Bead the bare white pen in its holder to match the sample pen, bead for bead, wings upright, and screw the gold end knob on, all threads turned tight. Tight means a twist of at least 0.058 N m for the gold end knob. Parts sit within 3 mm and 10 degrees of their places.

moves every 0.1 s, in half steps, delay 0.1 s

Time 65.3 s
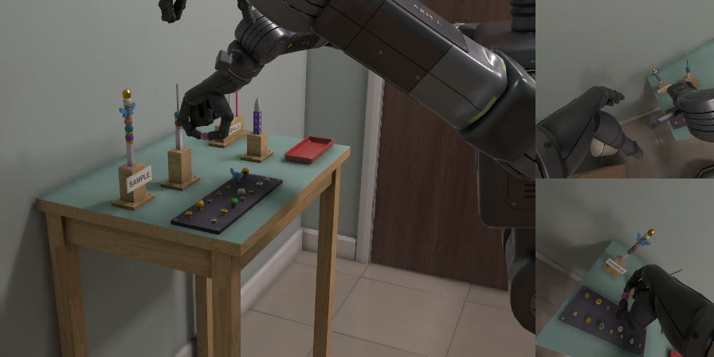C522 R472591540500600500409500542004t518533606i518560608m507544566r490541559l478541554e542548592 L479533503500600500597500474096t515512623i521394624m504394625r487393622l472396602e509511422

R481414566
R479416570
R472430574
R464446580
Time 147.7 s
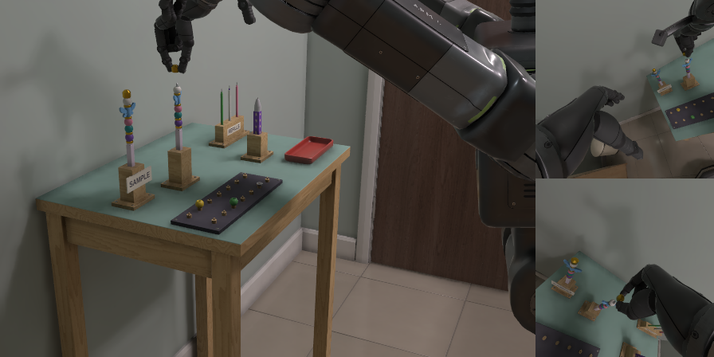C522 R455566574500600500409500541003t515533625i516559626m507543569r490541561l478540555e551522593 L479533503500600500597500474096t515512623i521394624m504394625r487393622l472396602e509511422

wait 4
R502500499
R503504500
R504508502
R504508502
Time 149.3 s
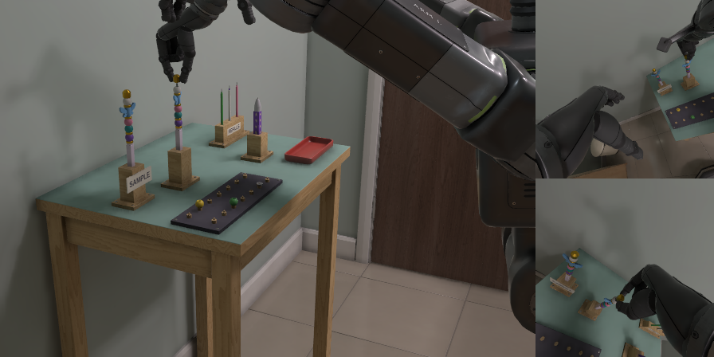C522 R455572574500600500409500542003t515533625i516559626m507543569r490541561l478540555e552524594 L479533503500600500597500474096t515512623i521394624m504394625r487393622l472396602e509511422

R503502498
R502502499
R502502499
R502502499t502506498
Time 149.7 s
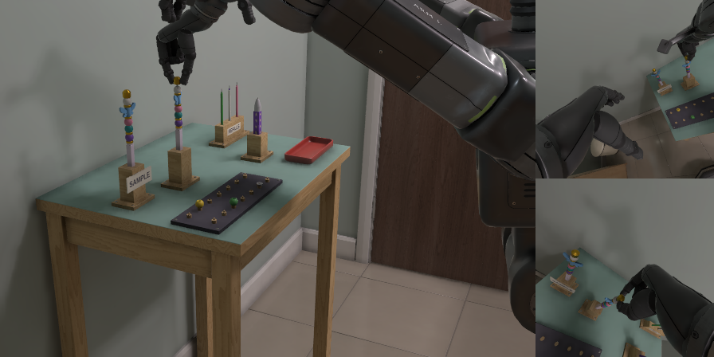C522 R455573574500600500409500541003t514533625i516559626m507544568r490541560l478540555e552524594 L479533503500600500597500474096t515512623i521394624m504394625r487393622l472396602e509511422

hold
R502502499
hold
R502498499
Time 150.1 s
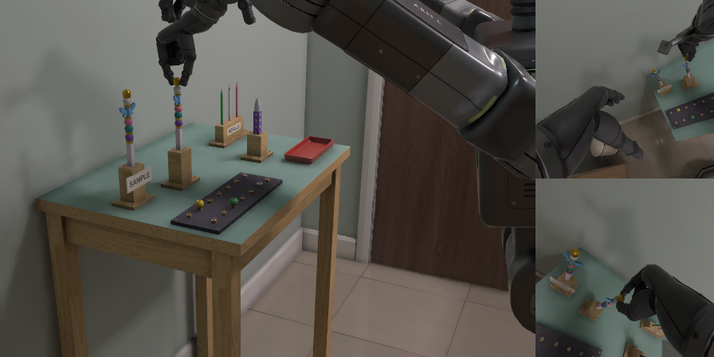C522 R455573574500600500409500541003t514533624i516558626m507544568r490541560l478540555e552524594 L479533503500600500597500474096t515512623i521394624m504394625r487393622l472396602e509511422

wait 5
Rt501505499
Rt500502500i500498500
Rt500499500i500501500
Rt500499500i500501500
Rt500498500i500502500
Rt500498500i499502500
Rt500496500i499504500
Rt500498500i499505500m500500502r500500502l500500501
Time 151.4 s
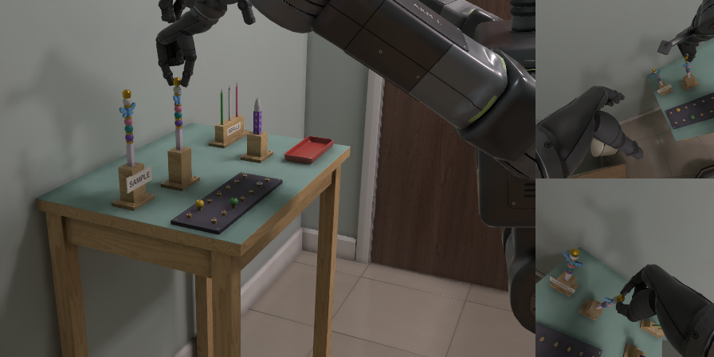C522 R455573574500600500409500541006t514531625i516560626m507544568r490541560l478540555e552524594 L479533503500600500597500474096t515512623i521394624m504394625r487393622l472396602e509511422

Rt501500500i500503499r500499503l501499503
Rm499501503r500499504
Rm499500502l501499503
Rm500500502r500500502l500500502
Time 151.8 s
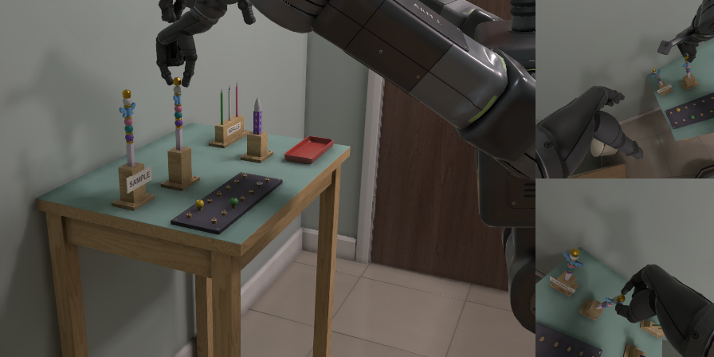C522 R455573574500600500409500541009t515529625i515564625m507544570r490540563l479539557e552524594 L479533503500600500597500474096t515512623i521394624m504394625r487393622l472396602e509511422

Rm500500502r500500502
R502496496m500500502l500500501
R501496494m500500502
hold
hold
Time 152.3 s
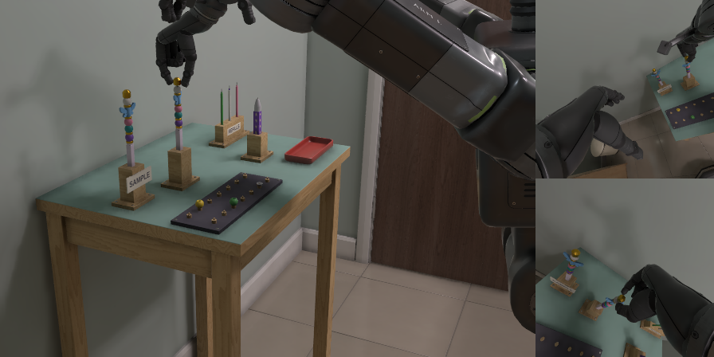C522 R455573574500600500409500541009t515530625i515564625m506544573r490540566l479539560e552524594 L479533503500600500597500474096t515512623i521394624m504394625r487393622l472396602e509511422

hold
Rt500505500i500496500
hold
Rt500505500i500496500
Ri500497500
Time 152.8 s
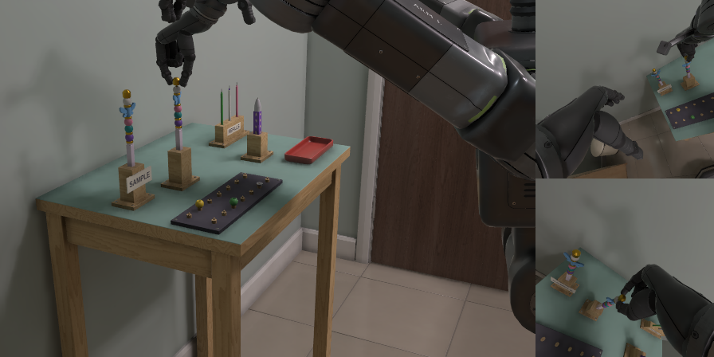C522 R455573574500600500409500541005t515533625i515562626m506544574r490540566l479539560e552524594 L479533503500600500597500474096t515512623i521394624m504394625r487393622l472396602e509511422

Rt500504499i500496499r500500499l500500499
Rt500506498i501494498m500500497r500500497l500500497
Rt500508498i501493498
Rm500500497r500500497
Rt501507498m500500497r500500497l501501498
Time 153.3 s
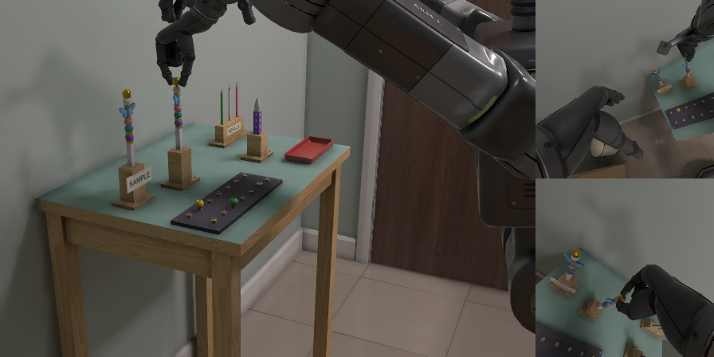C522 R455573574500600500409500542003t515534625i516560625m507544571r491540563l479539557e552524594 L479533503500600500597500474096t515512623i521394624m504394625r487393622l472396602e509511422

Rm500500497l501501498
hold
Rm500500497r499501498l500501498
hold
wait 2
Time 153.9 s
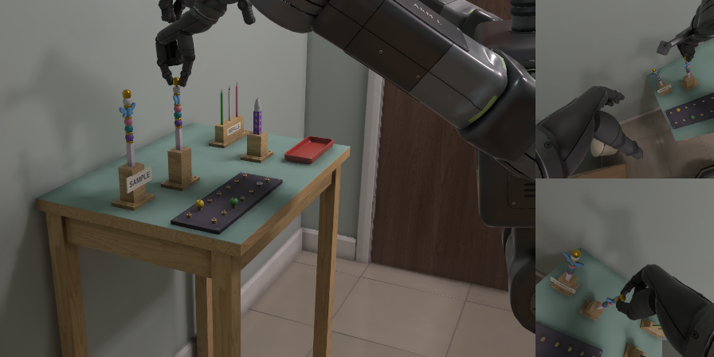C522 R455573574500600500409500542003t515534624i515561626m507544567r490541559l479541554e552524594 L479533503500600500597500474096t515512623i521394624m504394625r487393622l472396602e509511422

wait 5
Rt501504499i501496499m500500501r500500501l500500501
Rt500496500i500504500m500500502r500500502l500500502
Rt499495500i501505500m500500503r500500503
Rt495497500i504504500m500500503l501499502
Rt491501500i509500500m500500503r500500502
Rt488505500i511495500r500500502l501500502
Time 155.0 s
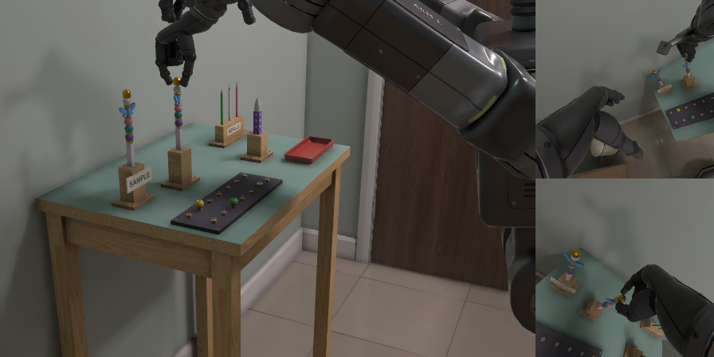C522 R455573574500600500409500541009t514530625i517565625m507544569r490541562l478541556e552524594 L479533503500600500597500474096t515512623i521394624m504394625r487393622l472396602e509511422

Rt491507500i508493500m500500502
Rt497507500i503493500r500500502
Rt503508500i498493499l500500501
Rt506508499i495492498m500500501
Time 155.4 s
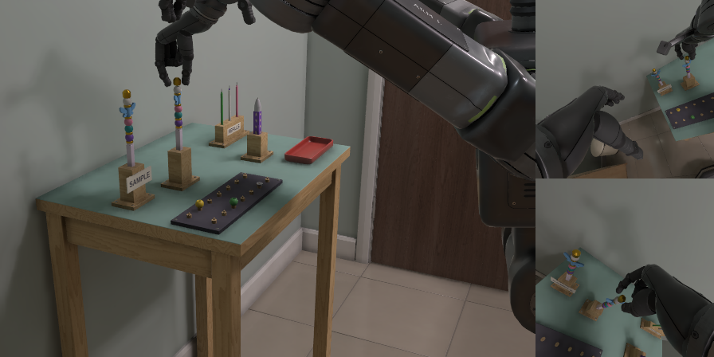C522 R455573574500600500409500541000t502536625i528559626m507544572r490541564l479541558e552524594 L479533503500600500597500474096t515512623i521394624m504394625r487393622l472396602e509511422

Rt507505500i496495499
Rr500500501
Rt507503499i497496498l500500501
Rt507503499i496496498m500500501
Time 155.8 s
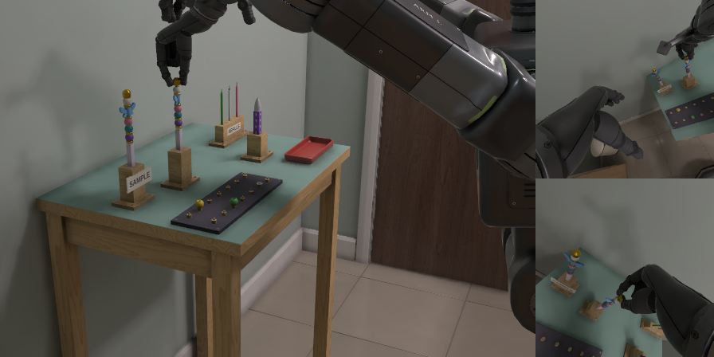C522 R455573574500600500409500541000t506539625i525556626m507544573r490540565l479541558e552524594 L479533503500600500597500474096t515512623i521394624m504394625r487393622l472396602e509511422

Rt508503498i496497498
Rt508504498i495496498
Rt509505498i496496498
Ri496495498
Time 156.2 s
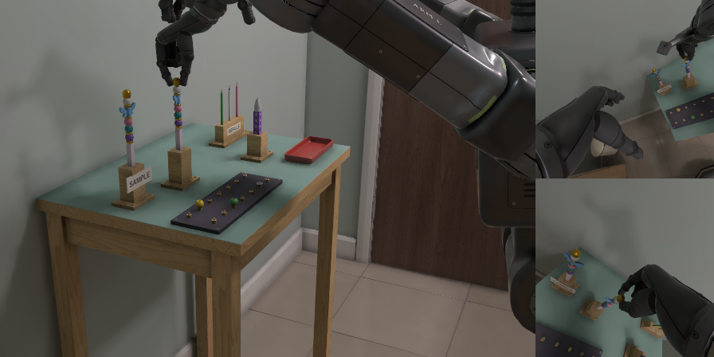C522 R455573574500600500409500541000t510536625i520558626m507544574r490540566l478541559e552524594 L479533503500600500597500474096t515512623i521394624m504394625r487393622l472396602e509511422

R502496496t506506498
Rt503499500i498502500
Rt502496500i499505501
Rt502495500i499506500
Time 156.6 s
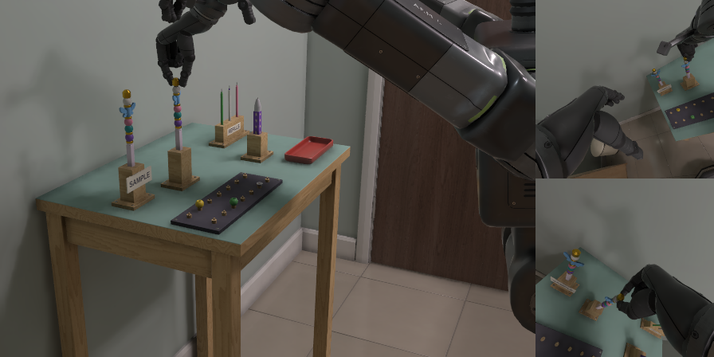C522 R455573574500600500409500542002t514535625i516559625m507544574r490540566l478541559e552524594 L479533503500600500597500474096t515512623i521394624m504394625r487393622l472396602e509511422

Rt499496500i502504500
Rt493499500i507501500
Rt488503500i511497500
Rt488506500i511495500
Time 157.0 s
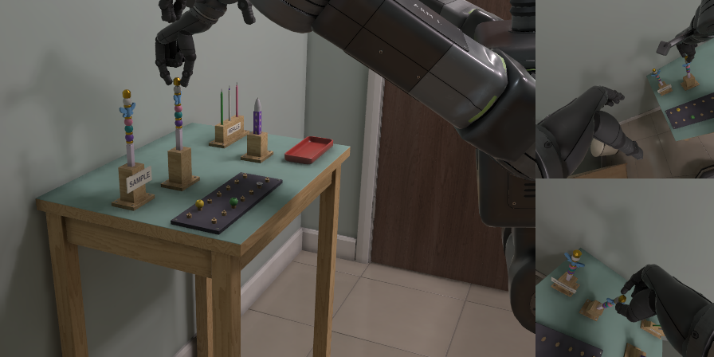C522 R455573574500600500409500541009t514530625i518564626m507544574r490540566l478541559e551524594 L479533503500600500597500474096t515512623i521394624m504394625r487393622l472396602e509511422

Rt493507500i506494500
Rt500508499i500493499
Rt506509499i496492498
Rt507508499i495492498
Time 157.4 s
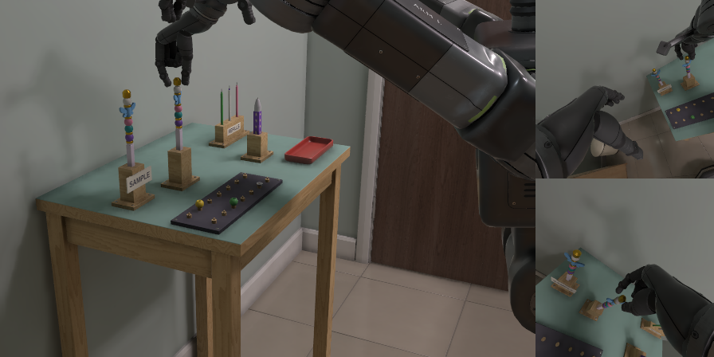C522 R455573574500600500409500541000t503537625i528558626m507544574r490540566l478541559e551524594 L479533503500600500597500474096t515512623i521394624m504394625r487393622l472396602e509511422

Rt506503500i496496499
Rt506503500
Rt507503499i497497498
Rt508503498i497497498
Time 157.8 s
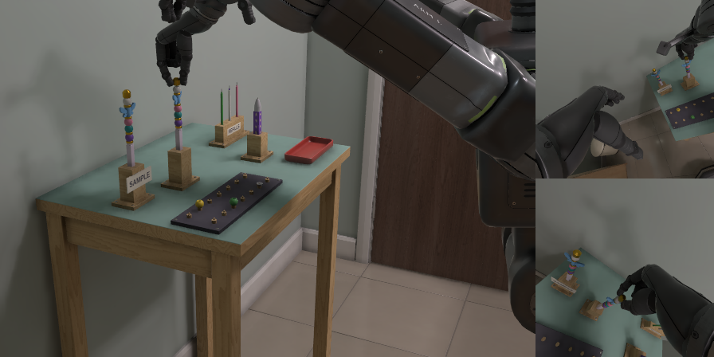C522 R455573574500600500409500541000t506538625i524556626m507544574r490540566l478541559e551524594 L479533503500600500597500474096t515512623i521394624m504394625r487393622l472396602e509511422

Rt508504498i496497498
Rt508505498i495496498
Rt507506498
Rt507506498
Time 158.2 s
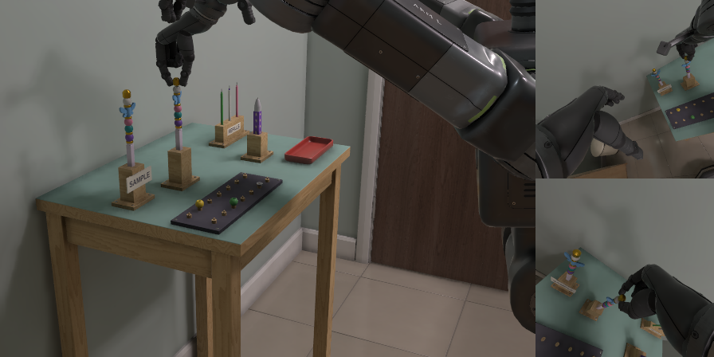C522 R455573574500600500409500541001t511535625i519559625m507544574r490540566l478541559e551524594 L479533503500600500597500474096t515512623i521394624m504394625r487393622l472396602e509511422

Ri499494499
Rt503498500i499503500
Rt501495500i498505500
Rt500495500i500505500
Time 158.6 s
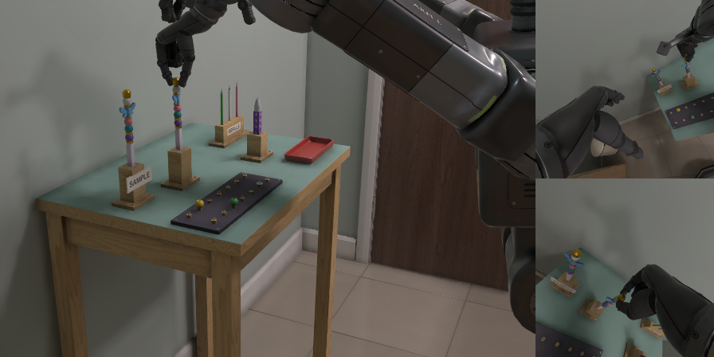C522 R455573574500600500409500541003t516534625i516560626m507544574r490540566l478541559e552524594 L479533503500600500597500474096t515512623i521394624m504394625r487393622l472396602e509511422

Rt494497500i504503500
R502498499t489502500i510499500
Rt487506500i512495500
Rt491507500i508494500
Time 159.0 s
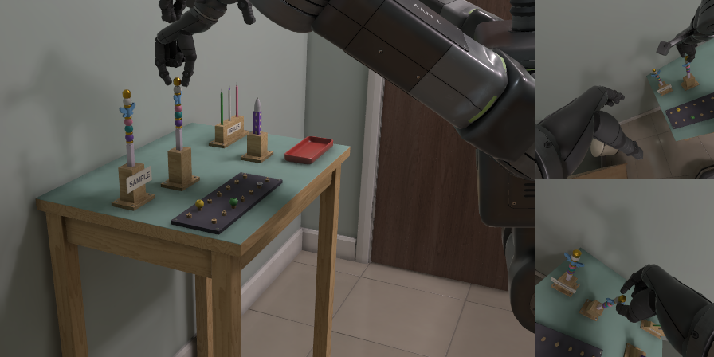C522 R455573574500600500409500541009t511530625i520564626m507544574r490540566l478541559e552524594 L479533503500600500597500474096t515512623i521394624m504394625r487393622l472396602e509511422

Rt498507500i502493500
Rt504508500i497492499
Rt507508499i496492498
Rt507505500i497495499
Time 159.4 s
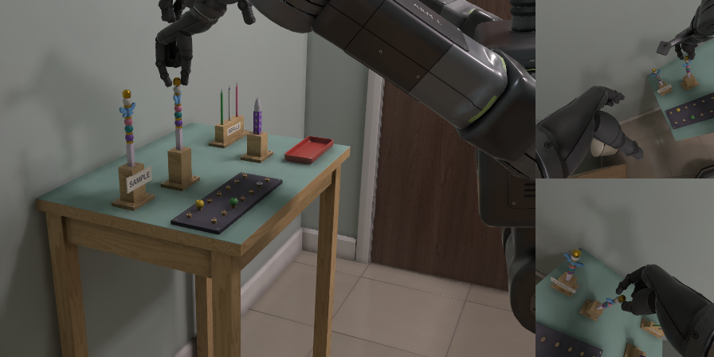C522 R455573574500600500409500541000t504538625i526557626m507544574r490540566l478541559e551524594 L479533503500600500597500474096t515512623i521394624m504394625r487393622l472396602e509511422

Rt506503499i497497499
Rt506503499i497497498
Rt507503499i496497498
Rt508503498i496497498
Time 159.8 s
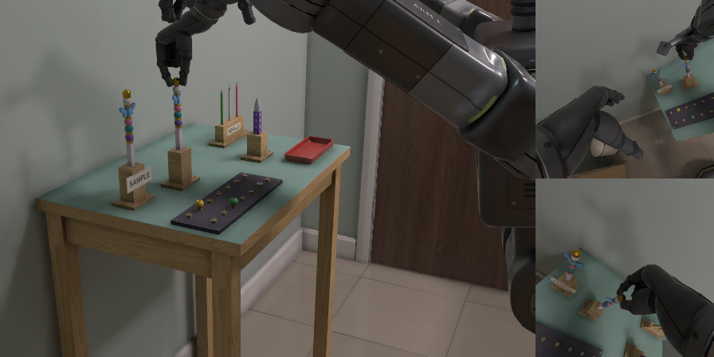C522 R455573574500600500409500541000t507538625i524557626m507544574r490540566l478541559e551524594 L479533503500600500597500474096t515512623i521394624m504394625r487393622l472396602e509511422

Rt508504498i495496498
Rt508505498i495495498
Rt508506498
hold
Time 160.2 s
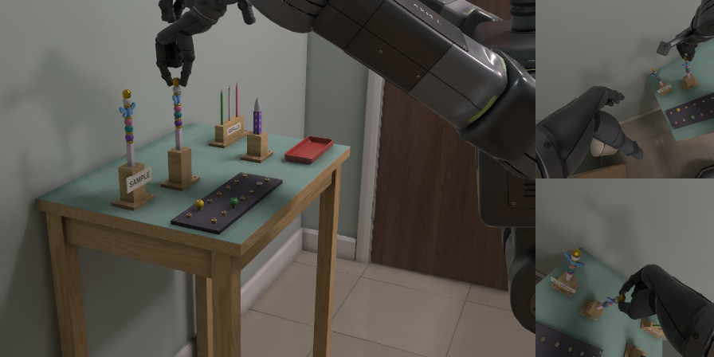C522 R455573574500600500409500541002t511535625i518559625m507544574r490540566l478541559e551524594 L479533503500600500597500474096t515512623i521394624m504394625r487393622l472396602e509511422

Rt503499500i499502500
Rt501496500i499505500
Rt501495500i499505500
Rt497497500i502504500
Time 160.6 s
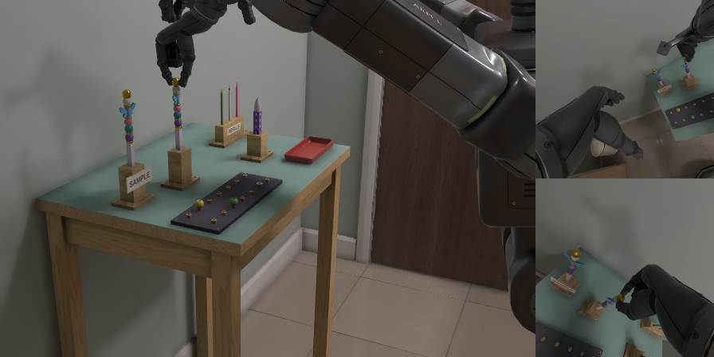C522 R455573574500600500409500541005t516533625i515561625m507544574r490540566l478541559e552524594 L479533503500600500597500474096t515512623i521394624m504394625r487393622l472396602e509511422

Rt491500500i508500500
Rt487504500i512496500
Rt489506500i511494500
Rt495507500i505494500
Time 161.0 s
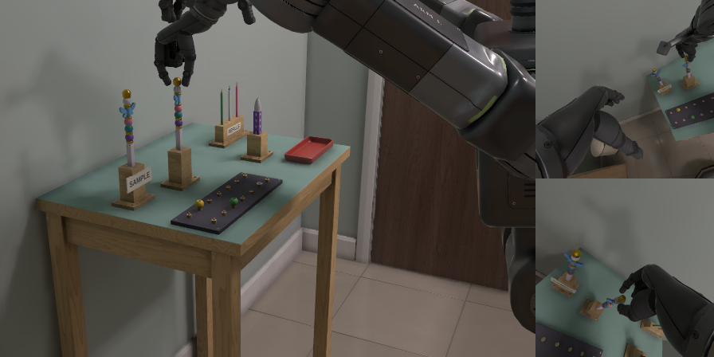C522 R455573574500600500409500541008t508531625i523563625m507544574r490540566l478541559e551524594 L479533503500600500597500474096t515512623i521394624m504394625r487393622l472396602e509511422

Rt502508499i499493499
Rt506509499i495492498
Rt507506500
Rt506503500i497496499
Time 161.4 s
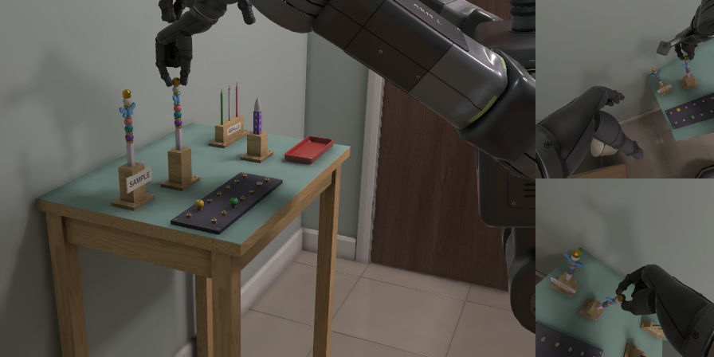C522 R455573574500600500409500541000t505539624i526556625m507544574r490540566l478541559e551524594 L479533503500600500597500474096t515512623i521394624m504394625r487393622l472396602e509511422

Ri497497499
Rt507503499i497497499
Rt507503498i495496498
Rt508504498i495496498
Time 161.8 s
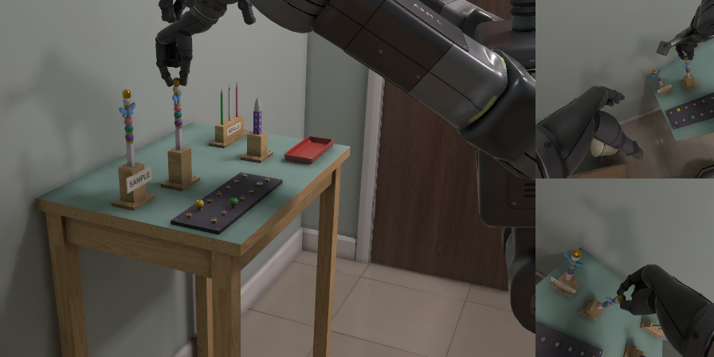C522 R455573574500600500409500541000t507538625i523557626m507544574r490540566l478541559e551524594 L479533503500600500597500474096t515512623i521394624m504394625r487393622l472396602e509511422

Rt508505498i495496498
Rt508506498
Rt507507498i498495499
Rt503500499i498501500
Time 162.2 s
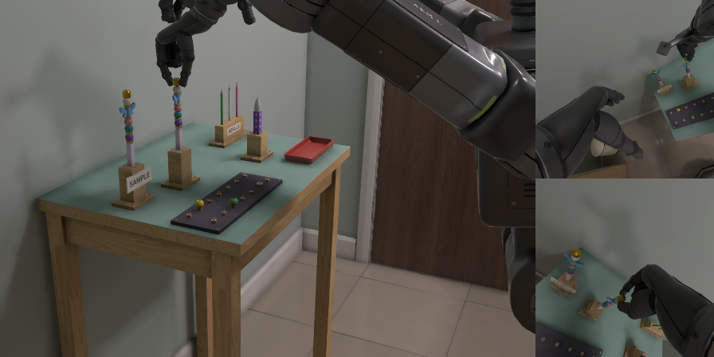C522 R455573574500600500409500541002t513535625i517559625m507544574r490540566l478541559e551524594 L479533503500600500597500474096t515512623i521394624m504394625r487393622l472396602e509511422

Rt502497500i499503500
Rt501495500i499505500
Rt499496500i501504500
Rt493499500i505502500
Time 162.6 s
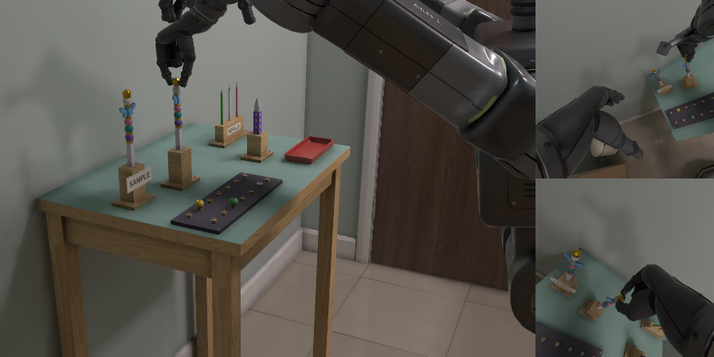C522 R455573574500600500409500541006t516532625i515562626m507544574r490540566l478541559e551524594 L479533503500600500597500474096t515512623i521394624m504394625r487393622l472396602e509511422

Rt488503500i510498500
Rt487506500i511495500
Rt493507500i508494500
Rt500507499i502493499
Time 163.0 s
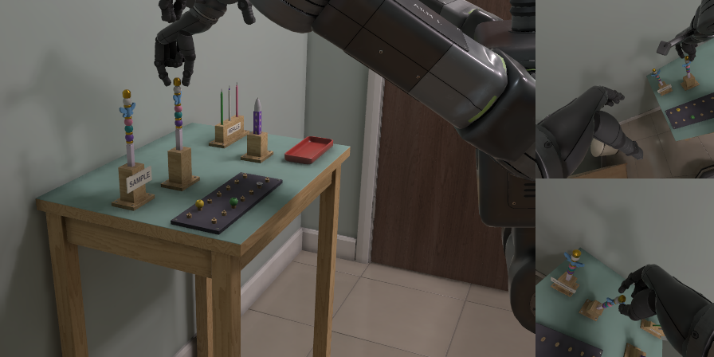C522 R455573574500600500409500541006t505532625i525563626m507544574r490540566l478541559e551524594 L479533503500600500597500474096t515512623i521394624m504394625r487393622l472396602e509511422

Rt505508499i497492498
Rt506508499i495492498
Rt506504500i496495499
Rt506503500i497496499
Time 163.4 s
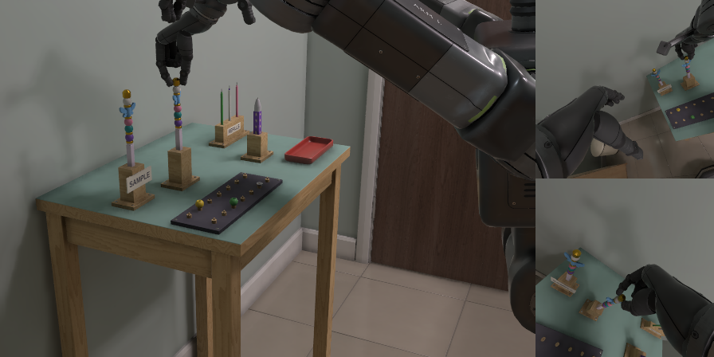C522 R455573574500600500409500541000t505539624i525556625m507544574r490540566l478541559e551524594 L479533503500600500597500474096t515512623i521394624m504394625r487393622l472396602e509511422

Rt507503499i497497498
Rt507503499i496497498
Rt508503498i496497498
Rt509504498i496496498
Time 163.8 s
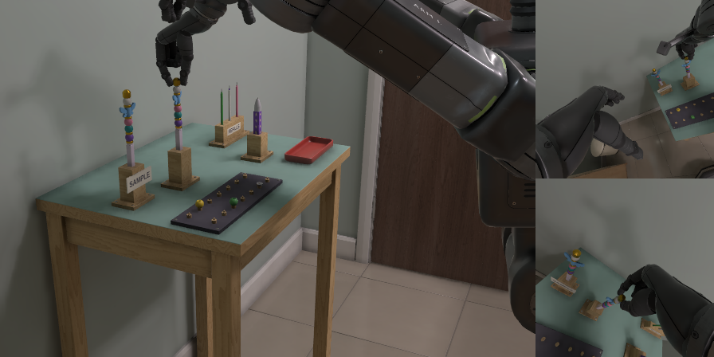C522 R455573574500600500409500541000t507538625i522558625m507544574r490540566l478541559e551524594 L479533503500600500597500474096t515512623i521394624m504394625r487393622l472396602e509511422

Rt509505498i496495498
hold
Rt505507499i498494499
Rt503499500i499502500
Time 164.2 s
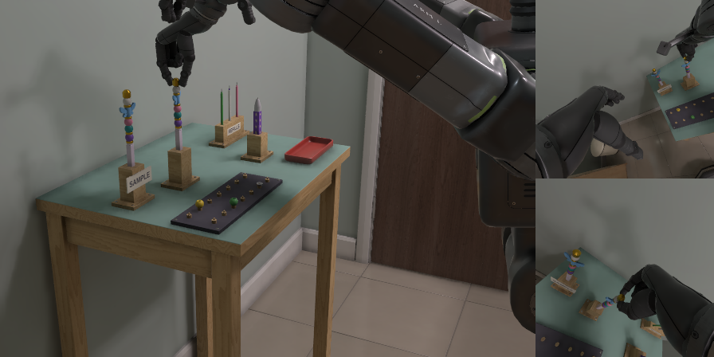C522 R455573574500600500409500541002t514535624i517560625m507544574r490540566l478541559e551524594 L479533503500600500597500474096t515512623i521394624m504394625r487393622l472396602e509511422

Rt502496500i499505500
Rt501495500
Rt496497500i504503500
Rt490501500i509500500
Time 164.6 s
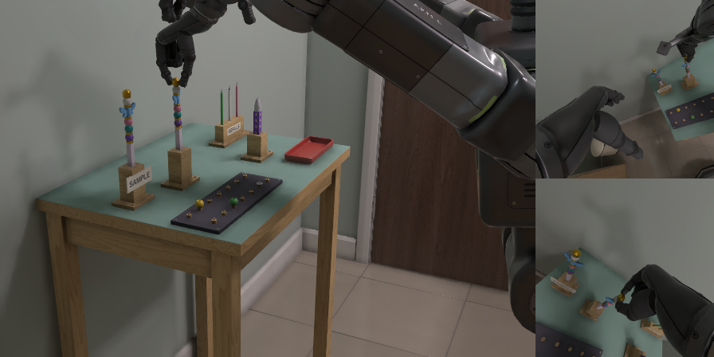C522 R455573574500600500409500541007t516532625i515563625m507544574r490540566l478541559e552524594 L479533503500600500597500474096t515512623i521394624m504394625r487393622l472396602e509511422

Rt487505500i512496500
Rt490507500i509494500
Rt496507500i503493500
Rt503508499i498492499
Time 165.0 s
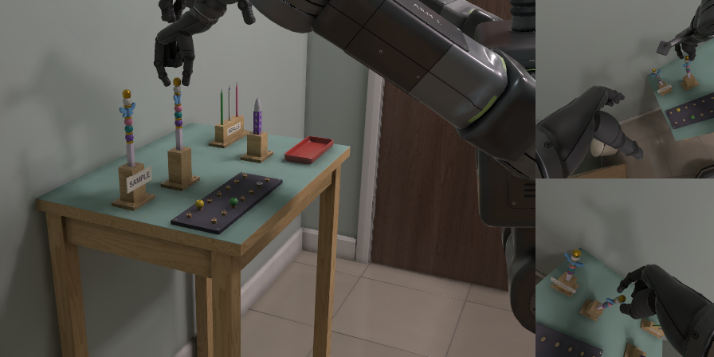C522 R455573574500600500409500541004t504534625i527561626m507544574r490540566l478541559e551524594 L479533503500600500597500474096t515512623i521394624m504394625r487393622l472396602e509511422

Rt506508499i495492498
Rt507505500i496495499
Rt506503500
Ri497497499
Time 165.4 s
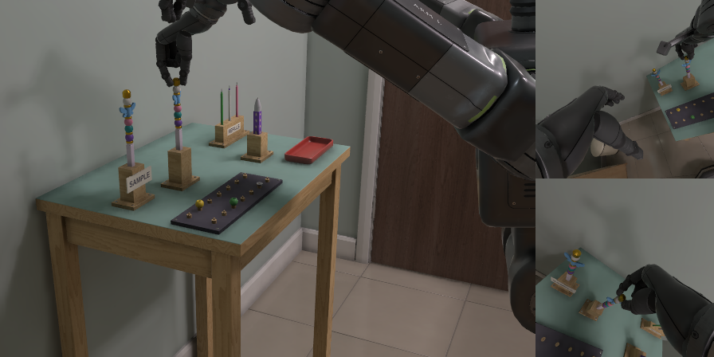C522 R455573574500600500409500541000t505539625i525556625m507544574r490540566l478541559e551524594 L479533503500600500597500474096t515512623i521394624m504394625r487393622l472396602e509511422

Rt507503498i497497498
Rt508503498i496497498
Rt508504498i495496498
Rt508505498i495496498
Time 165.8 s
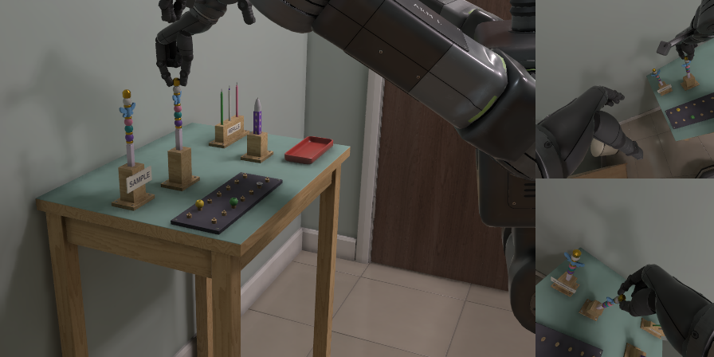C522 R455573574500600500409500541000t509537625i522558626m507544574r490540566l478541559e551524594 L479533503500600500597500474096t515512623i521394624m504394625r487393622l472396602e509511422

Rt507506498i496495498
Rt506507498
Rt503500500i499501500
Rt501497500i499504501
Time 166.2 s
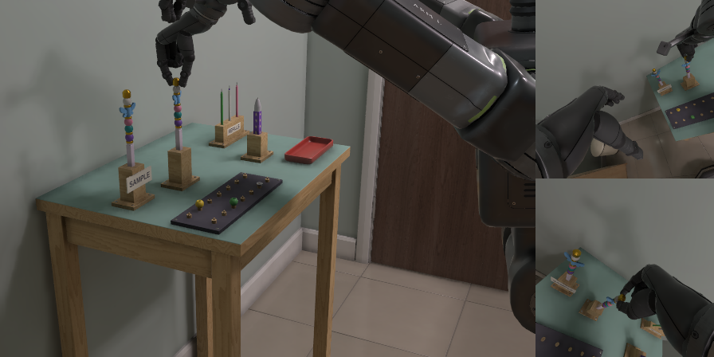C522 R455573574500600500409500541002t515535625i516560625m507544574r490540566l478541559e551524594 L479533503500600500597500474096t515512623i521394624m504394625r487393622l472396602e509511422

Rt501495500i499505500
Rt498496500i502504500
Rt492499500i507501500
Rt488503500i511497500
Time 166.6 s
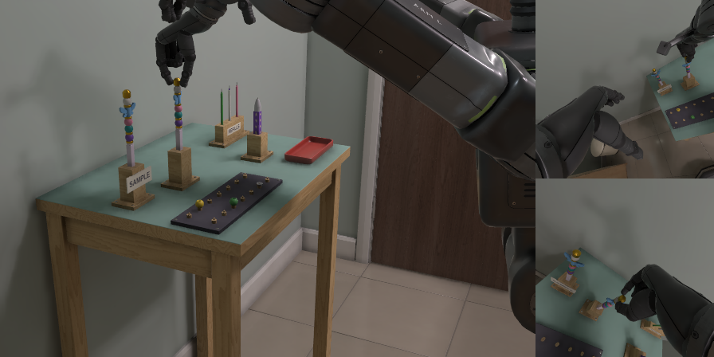C522 R455573574500600500409500541009t516530625i515564626m507544574r490540566l478541559e552524594 L479533503500600500597500474096t515512623i521394624m504394625r487393622l472396602e509511422

Rt488506500i511494500
Rt494507499i506494499
Rt500508499i500493499
Rt506509499i496492498
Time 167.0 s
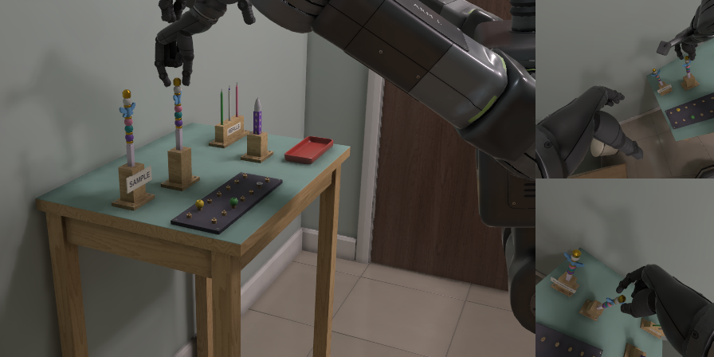C522 R455573574500600500409500541002t503535625i528560626m507544574r490540566l478541559e551524594 L479533503500600500597500474096t515512623i521394624m504394625r487393622l472396602e509511422

Rt506508499i495492498
Rt506504500i497496499
Rt506503500i497497499
Rt507503500i497497499
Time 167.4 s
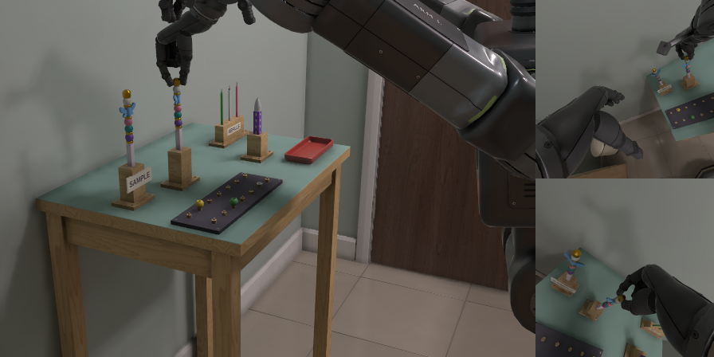C522 R455573574500600500409500541000t505540624i524556625m507544574r490540566l478541559e551524594 L479533503500600500597500474096t515512623i521394624m504394625r487393622l472396602e509511422

Rt508503499i496497499
Rt509503498i496497498
Rt509504498i495496498
Rt509505498i496495498
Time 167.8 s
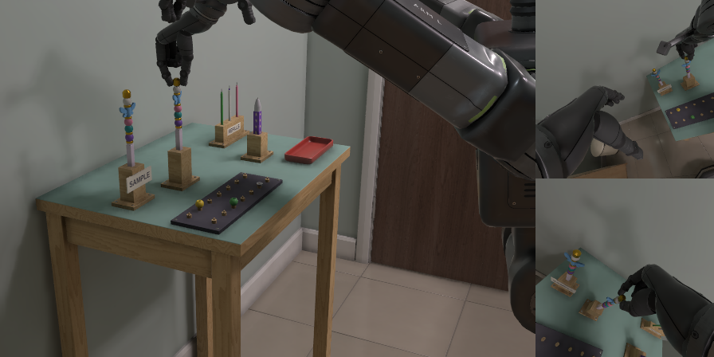C522 R455573574500600500409500541000t508536625i521558626m507544574r490540566l478541559e551524594 L479533503500600500597500474096t515512623i521394624m504394625r487393622l472396602e509511422

hold
Rt506508498
Rt503498500i499503500
Rt502496500i499505500
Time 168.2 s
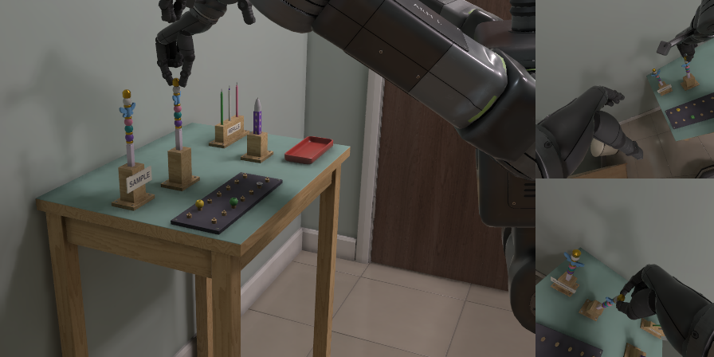C522 R455573574500600500409500541003t515534625i516560626m507544574r490540566l478541559e551524594 L479533503500600500597500474096t515512623i521394624m504394625r487393622l472396602e509511422

Rt499496500
Rt494498500i504503500
Rt489501500i510499500
Rt487505500i512495500
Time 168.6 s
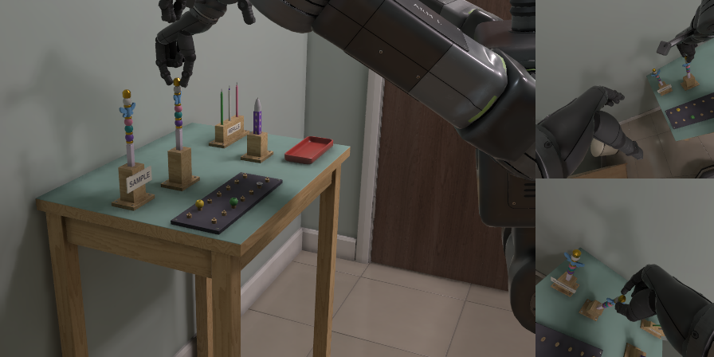C522 R455573574500600500409500541009t515531625i516564626m507544574r490540566l478541559e551524594 L479533503500600500597500474096t515512623i521394624m504394625r487393622l472396602e509511422

Rt491507500i508494500
Rt498508499i502493499
Rt504508499i497492499
Rt507508499i496492498
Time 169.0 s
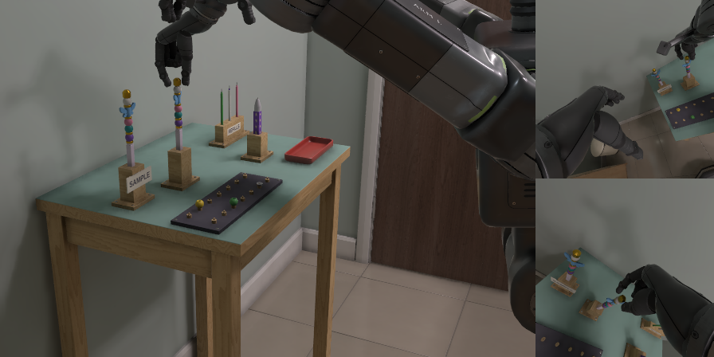C522 R455573574500600500409500541000t502536625i528559626m507544574r490540566l478541559e551524594 L479533503500600500597500474096t515512623i521394624m504394625r487393622l472396602e509511422

Rt506504500i496495499
Rt506503500i497496499
Rt507503499i497497498
Rt507503499i496497498
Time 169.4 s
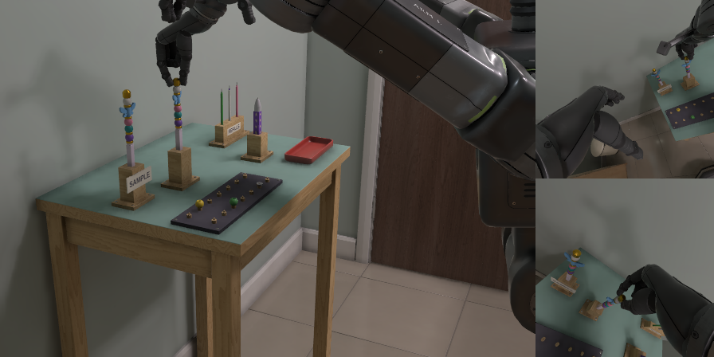C522 R455573574500600500409500541000t506539625i524556626m507544574r490540566l478541559e551524594 L479533503500600500597500474096t515512623i521394624m504394625r487393622l472396602e509511422

Rt508504498i496497498
Rt508505498i495496498
Rt508505498i496495498
Rt507506498
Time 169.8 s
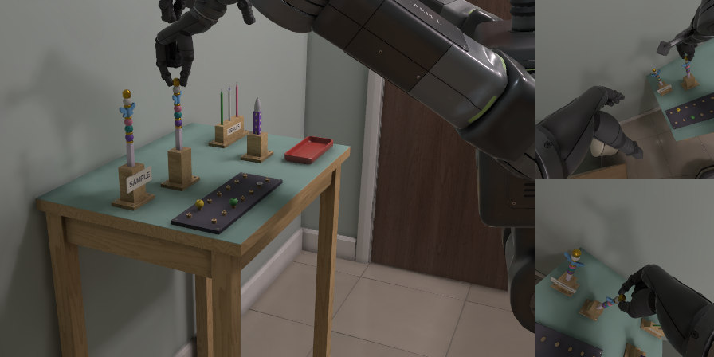C522 R455573574500600500409500541001t510536625i520559626m507544574r490540566l478541559e551524594 L479533503500600500597500474096t515512623i521394624m504394625r487393622l472396602e509511422

Rt506507498
Rt503499499i499502500
Rt502496499i499505500
Rt501496500i499505500
